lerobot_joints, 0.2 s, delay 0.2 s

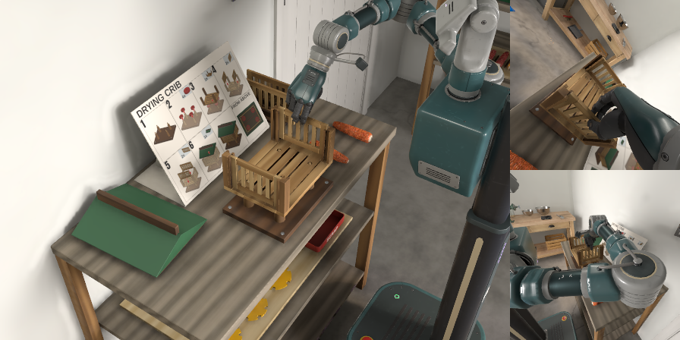R joints 103 32 -89 115 104 -55 -19, 421 87 1035, 19 2 -98, -14 99 -1, 3, tips 16 40 124, 21 59 124, 4 57 122, -10 40 66, -22 39 59. Torso joints 643. Base. Camera -251 1228 2063, 43 -59 -68, -81 -58 -2
{"j1.pos": 103.1, "j2.pos": 32.4, "j3.pos": -88.9, "j4.pos": 114.6, "j5.pos": 104.1, "j6.pos": -54.8, "j7.pos": -19.1, "grip.pos": 4, "thumb_x.pos": 16.0, "thumb_y.pos": 39.7, "thumb_z.pos": 123.6, "index_x.pos": 20.7, "index_y.pos": 59.0, "index_z.pos": 123.8, "middle_x.pos": 3.7, "middle_y.pos": 57.4, "middle_z.pos": 122.3, "ring_x.pos": -9.7, "ring_y.pos": 39.9, "ring_z.pos": 65.6, "little_x.pos": -21.6, "little_y.pos": 39.0, "little_z.pos": 59.4, "t1.pos": 643.3, "forward.pos": 0.0, "left.pos": 0.0, "turn_left.pos": 0.0}

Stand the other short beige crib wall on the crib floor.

{"j1.pos": 101.7, "j2.pos": 32.6, "j3.pos": -89.7, "j4.pos": 114.7, "j5.pos": 103.4, "j6.pos": -53.8, "j7.pos": -19.4, "grip.pos": 0, "thumb_x.pos": 16.6, "thumb_y.pos": 49.5, "thumb_z.pos": 120.1, "index_x.pos": 20.5, "index_y.pos": 53.8, "index_z.pos": 121.9, "middle_x.pos": 4.0, "middle_y.pos": 53.6, "middle_z.pos": 120.6, "ring_x.pos": -9.8, "ring_y.pos": 39.9, "ring_z.pos": 66.2, "little_x.pos": -21.3, "little_y.pos": 38.9, "little_z.pos": 59.8, "t1.pos": 643.7, "forward.pos": -0.1, "left.pos": 0.1, "turn_left.pos": 0.0}
